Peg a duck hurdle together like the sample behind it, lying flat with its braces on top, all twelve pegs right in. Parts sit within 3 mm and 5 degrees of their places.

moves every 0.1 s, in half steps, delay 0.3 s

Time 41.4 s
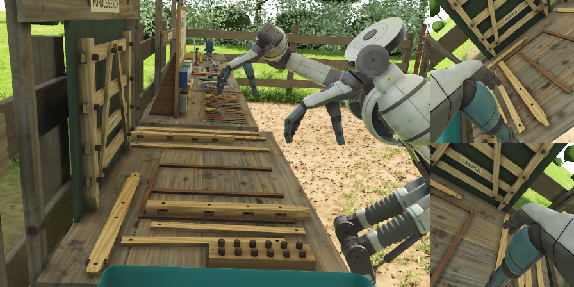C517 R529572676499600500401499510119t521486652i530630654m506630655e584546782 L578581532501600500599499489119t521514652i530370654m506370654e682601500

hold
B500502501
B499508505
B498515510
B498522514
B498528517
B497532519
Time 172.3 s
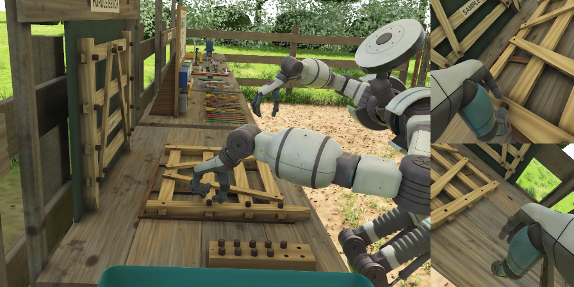C517 R569609741500600501402500481052t521522653i530594655m505594655e686583810 L506634541498600501584502446012t524465633i526419636m509445592e632587475

L572502418
L570502421
L570502421
L572502418
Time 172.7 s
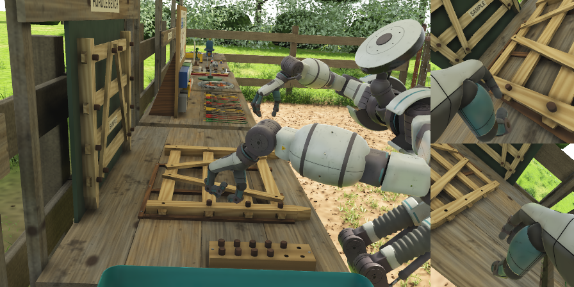C517 R569608741500600501402500481052t521522653i530594655m505594655e686583810 L520630525497600501584503447012t524465633i526419636m509445592e650585469

L572502418
L570502419
L570504419
L568504421
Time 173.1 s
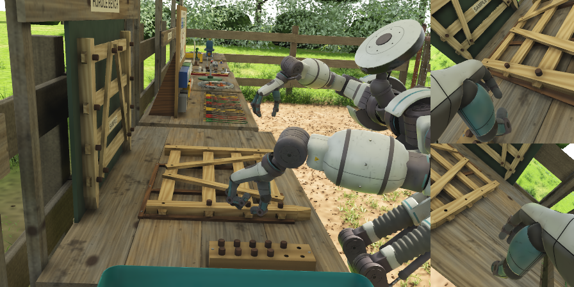C517 R569609741500600500402500481052t521522653i530594655m505594655e686583810 L535631508497600501584503446012t524465633i526419636m509445592e669581465

L558504435
L542502452
L522500475
hold
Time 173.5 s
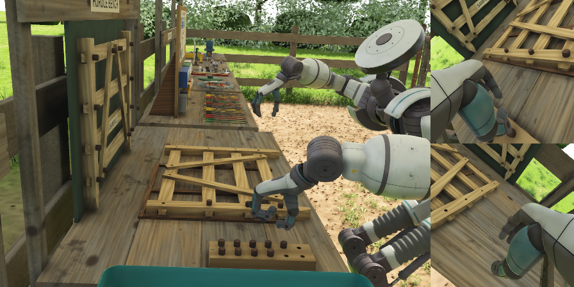C517 R569609741500600500402500481052t521522653i530594655m505594655e686583810 L550631491497600501584503447012t524465633i526419636m509445592e685576465

L500500500
hold
L500504500
L500516500
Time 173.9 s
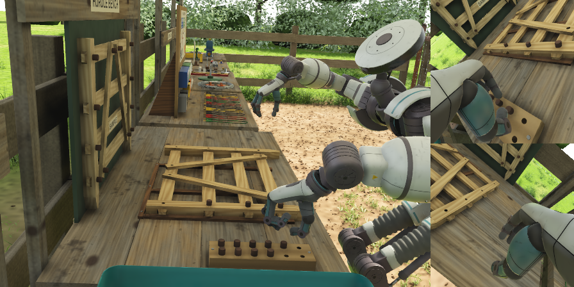C517 R569609741500600501402500481052t521522653i530594655m505594655e686583810 L554631487498600502584503446012t524465633i526419636m509445592e688575465

L500530500
L498536501
L498534501
L500530500
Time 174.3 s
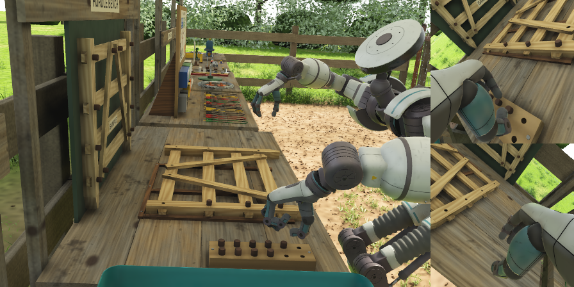C517 R569608741500600501402500481052t521522653i530594655m505594655e686583810 L554634487498600501584502446012t524465633i526419636m509445592e688575465

L502526499
L500516500
hold
L500500500
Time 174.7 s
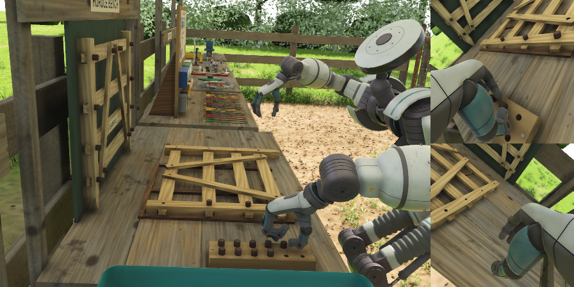C517 R569609741500600501402500481052t521522653i530594655m505594655e686583810 L554641487498600502584502447012t524465633i526419636m509445592e687575465

Lt500499500i500502500
Lt500495500i501505500
hold
Li501505500
Li500505500
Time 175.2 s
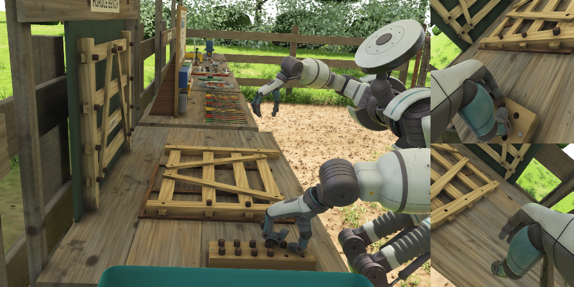C517 R569609741500600501402500481052t521522653i530594655m505594655e686583810 L554642487498600501584502446011t524464633i526421635m509445592e687575465

Lt500498500i500505500
Lt500501499i500501499
Lt500499498i500502498m500500496
hold
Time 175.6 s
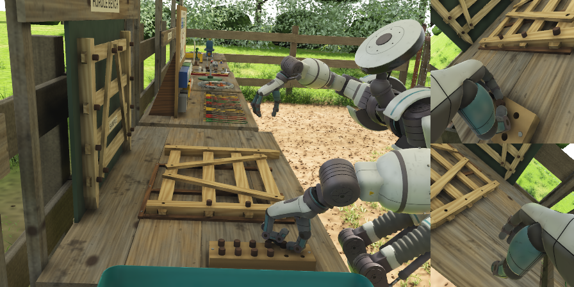C517 R569609741500600501402500481052t521522653i530594655m505594655e686583810 L554642487498600501584502447004t524460633i527426636m509445592e687575465

Lt501496499i501504499m500500496
Lm500500496
Lm500500496
Lm500500496
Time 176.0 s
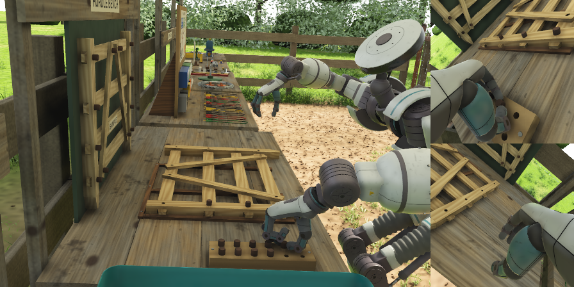C517 R569609741500600501402500481052t521522653i530594655m505594655e686583810 L554642487498600501584502447004t524461632i527427635m509445589e687575465

L500498500m500500496
L500482500m500500496
L500462500e504504499
L500446500e502506499
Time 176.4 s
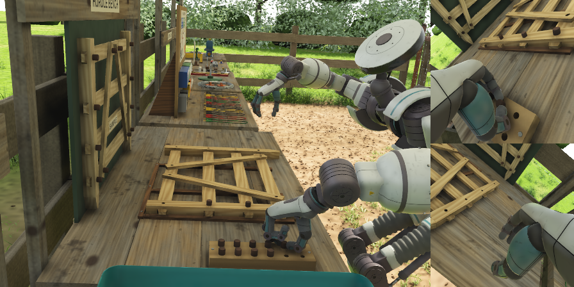C517 R569609741500600501402500481052t521522653i530594655m505594655e686583810 L554642487498600501584502447004t524460633i527428635m509445584e687575465

L497440503
L484438511
L465438523
L439460539
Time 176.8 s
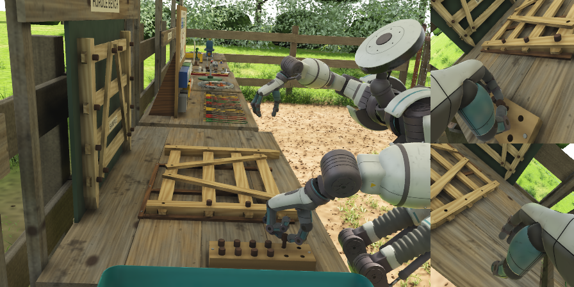C517 R569608741500600501402500481052t521522653i530594655m505594655e686583810 L554633487498600501584503447004t524460633i527428635m509445581e688576465

L420488553
L409502558
L409502558
L411500560
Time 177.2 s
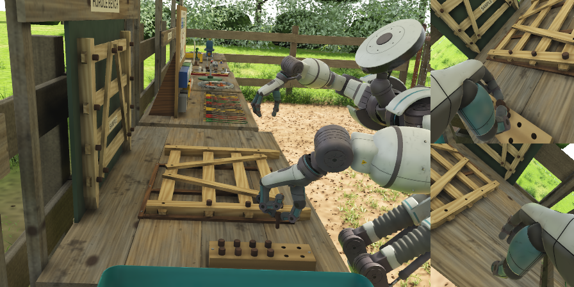C517 R569608741500600501402500481052t521522653i530594655m505594655e686583810 L545623493498600501584503446004t524460633i527428635m509445581e675578465

L411500560e407514517
L411500560
L411498558
L411502558
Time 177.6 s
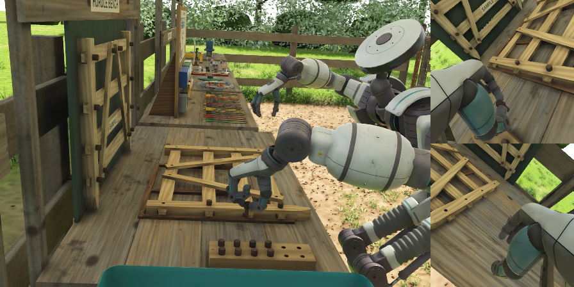C517 R569609741500600501402500481052t521522653i530594655m505594655e686583810 L528623504499600501584502446004t524460633i527428635m509445581e659582467

L411500558
L411500558e408506540
L411500558e411502543
L411500560e412504549
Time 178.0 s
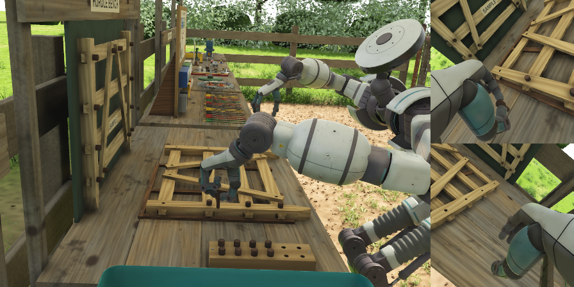C517 R569609741500600501402500481052t521522653i530594655m505594655e686583810 L506623518499600501584502446004t524460633i527428635m509445581e633586475

L411500560e413500553
L411500558
L414502555
L435514542
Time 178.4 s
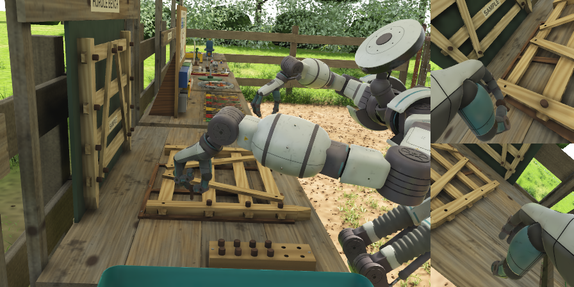C517 R569608741500600501402500481052t521522653i530594655m505594655e686582810 L487623531499600501584502446004t524460633i527428635m509445581e613586485

L459526525
L484520509
L496506501
hold
